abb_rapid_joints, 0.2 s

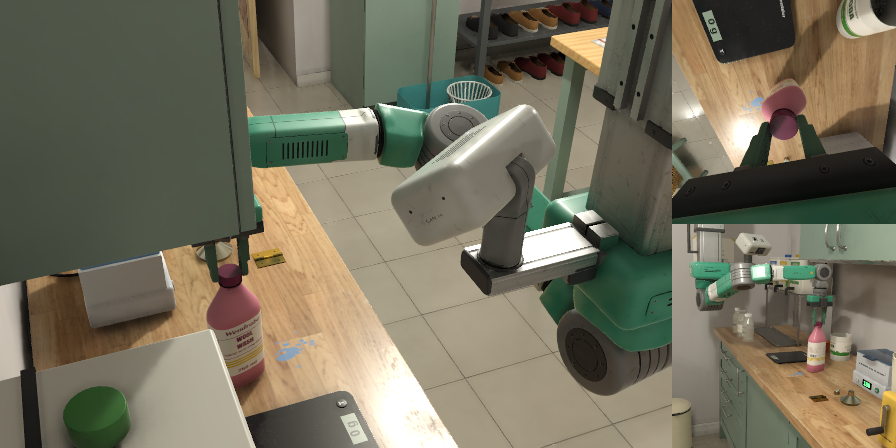R joints 82 112 -93 74 112 -93 83, 422 -400 233, 0 0 -100, 100 0 0, 36. Torso joints 287. Base. Camera 610 584 1012, -29 -77 -57, -93 36 -1
MoveAbsJ [81.6,112.4,-93.3,74.2,112.4,-92.8,82.5], vmax, fine, tool0;
g_MoveTo 36.2;
Set_torso [287.3];
Set_base [0.0,0.0,0.0];

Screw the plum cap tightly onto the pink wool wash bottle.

g_MoveTo 76.3;
Set_base [-0.2,0.0,0.0];
